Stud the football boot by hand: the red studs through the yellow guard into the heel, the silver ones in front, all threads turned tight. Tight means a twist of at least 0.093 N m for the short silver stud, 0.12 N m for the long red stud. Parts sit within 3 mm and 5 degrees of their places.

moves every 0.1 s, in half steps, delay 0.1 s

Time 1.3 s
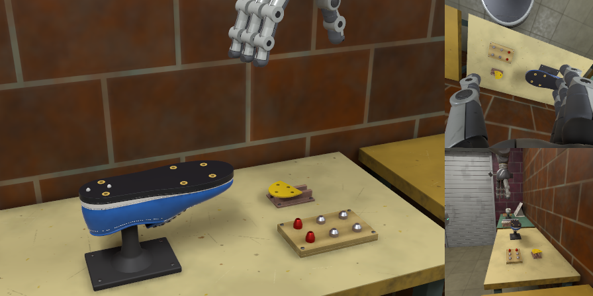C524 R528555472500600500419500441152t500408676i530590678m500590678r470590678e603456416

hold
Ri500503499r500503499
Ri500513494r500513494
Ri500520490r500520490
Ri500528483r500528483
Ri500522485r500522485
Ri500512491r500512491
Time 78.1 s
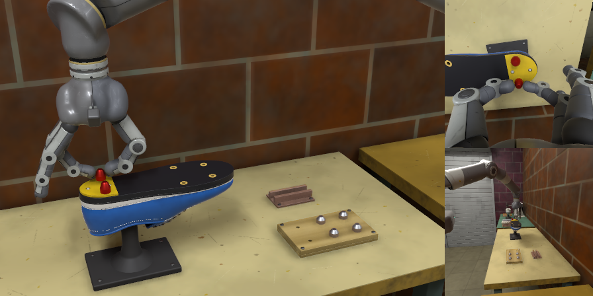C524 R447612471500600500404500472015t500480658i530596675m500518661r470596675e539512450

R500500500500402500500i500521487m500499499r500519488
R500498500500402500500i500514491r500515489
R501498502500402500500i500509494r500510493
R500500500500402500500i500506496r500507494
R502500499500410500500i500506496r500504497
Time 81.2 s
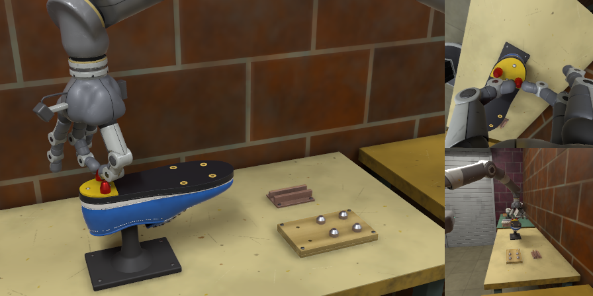C524 R447612471500600500428500570010t500482658i530595676m500515660r470603673e537511446

R500500500500448500500t500498500m500502500
R500500500500418500500r500501499
R500500500500404500500t500498500i500499500r500504497
R500500500500402500500t500499500i500509495m500501500r500509494
R502500499500402500500i500517491r500515489
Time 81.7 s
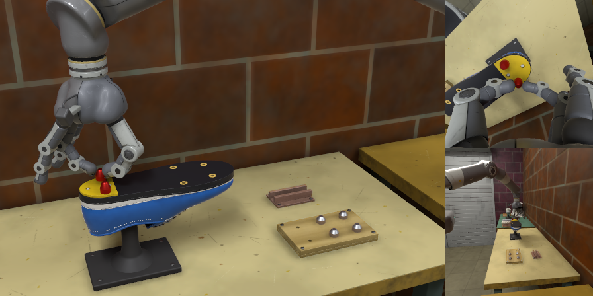C524 R447612471500600500404500529013t500481658i530596676m500517660r470603674e538512448

R502500499500402500500i500520488r500516488
R502500499500402500500i500518488r500511492
R500500500500402500500i500513490
R500500500500402500500t500501500
R500500500500402500500i500504496r500505496
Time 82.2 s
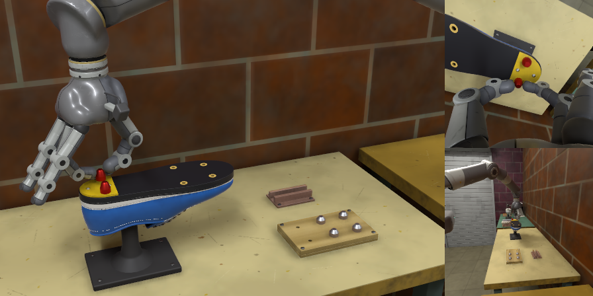C524 R447612471500600500427500432014t500480658i530620661m500517660r470616664e539513452

R502500499500402500500r500505495e507508516
R502500499500410500500r500505495
R501500502500446500500i500501499r500505496
R500500500500482500500r500503497
hold
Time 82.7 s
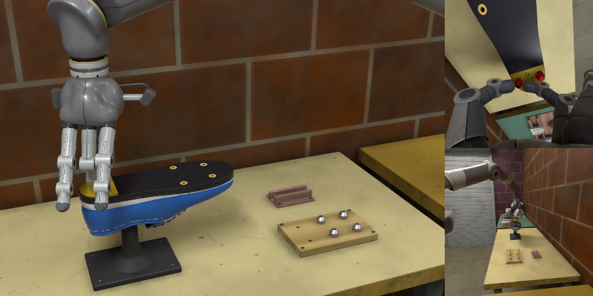C524 R447612471500600500499500400014t500481658i530624657m500517660r470619662e541515455

Rr500505496
R500500500500502500500t500504500m500495500
R500500500500508500500t500505500
R500500500500522500500t500505500m500495500
R500500500500552500500t500501499m500497498
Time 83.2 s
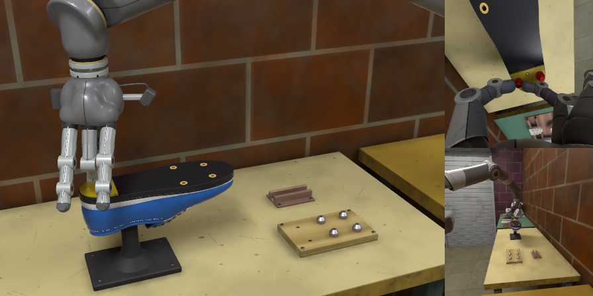C524 R447612471500600500499500400010t500482658i530624657m500515660r470622660e541515455

R499502498500582500500t500503497i500497503m500493495r500499500
R497502499500596500500t500506495i500494505m500488493r500495504
R498500501500598500500t500507495i500492506m500488493r500492506
R498500501500598500500i500492506r500493505
R498500501500598500500i500492506r500495503
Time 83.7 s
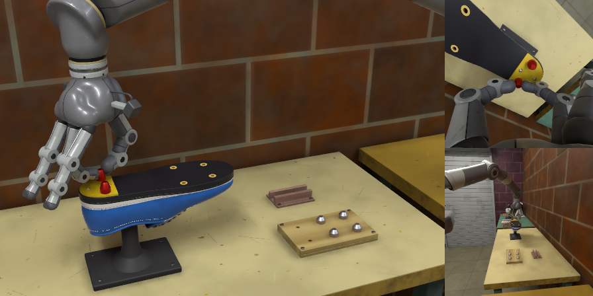C524 R447612471500600500431500428010t500482658i530619662m500515660r470615666e539514452

R501498502500598500500i500492505r500499501e499494492
R501498502500598500500i500492505
R501500502500598500500i500492505r500503498
R501500502500598500500i500492504r500501499
R501500502502598499500i500492504
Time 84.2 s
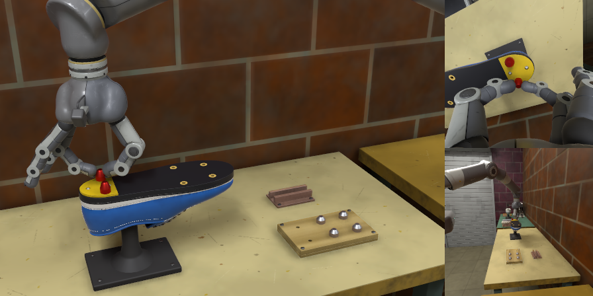C524 R447612471500600499401500514010t500482658i530607669m500515660r470608670e538512449

R501500502502590499500i500493504
R500498500501556502500
Ri500496503
Ri500496502
hold
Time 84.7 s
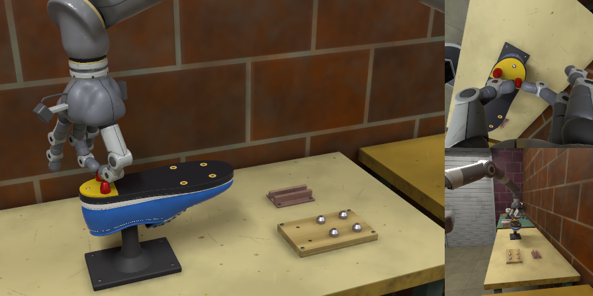C524 R447612471500600500429500570010t500482658i530598674m500515660r470603673e537511446

hold
hold
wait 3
R500498500500492500500t500504498m500494497r500502499
R500498500500480500500t500501500m500499500r500501500
R500498500500448500500t500498500m500502500
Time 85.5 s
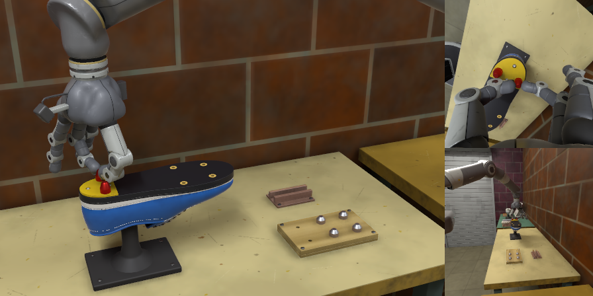C524 R447612471500600500426500568010t500482658i530595676m500515660r470603673e537511446

R500498500500418500500
R500500500500404500500t500498500r500499501
R499500498500402500500t500499500i500505497m500502500r500503498e504510520
R502500499500402500500i500516492r500512492
R502500499500402500500i500517491r500516489
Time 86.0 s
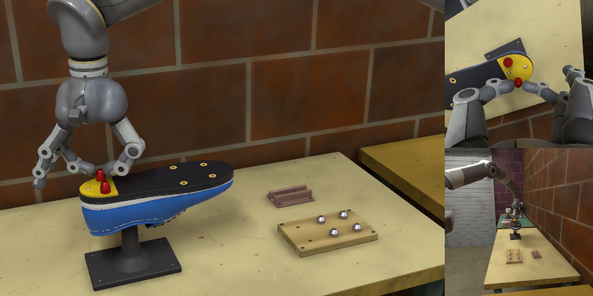C524 R447612471500600500400500501014t500480658i530596676m500517660r470604673e539512449

R502502499502402499500i500516490r500515489
R499502498502402499500i500514489r500510492
R500500500500402500500t500501500i500512491r500505495
R501498502500402500500r500504496
R502498499500402500500i500504497r500503497
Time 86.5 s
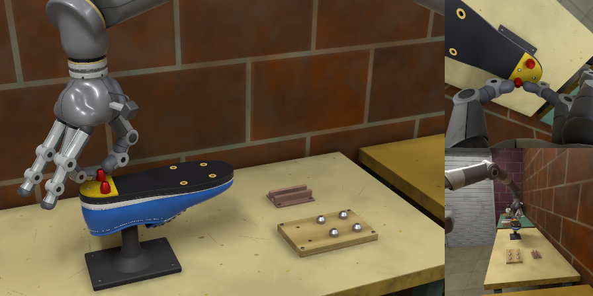C524 R447612471500600500441500419015t500480658i530620661m500518661r470621660e540514453

R501500497500410500500i500501499
R501500502500446500500
R501500502500482500500r500505496
Ri500502498
Ri500503497r500504496
